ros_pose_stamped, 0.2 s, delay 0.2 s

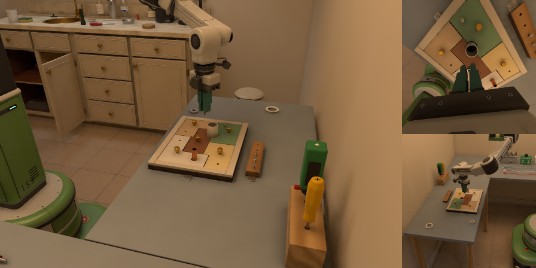R 678 146 135, 1 0 -100, 87 -50 1, 10. Base. Camera 918 -781 560, -23 84 -48, 96 26 0
pose: {position: {x: 0.6781, y: 0.1456, z: 0.1352}, orientation: {x: 0.866, y: 0.499, z: 0.004, w: 0.001}}
gripper: {position: 0.0097}
base: {forward: 0.0000, left: 0.0000, turn_left: 0.000}

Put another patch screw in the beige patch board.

pose: {position: {x: 0.6057, y: 0.1565, z: 0.0785}, orientation: {x: 0.866, y: 0.499, z: 0.001, w: 0.000}}
gripper: {position: 0.0000}
base: {forward: -0.0001, left: 0.0001, turn_left: 0.000}
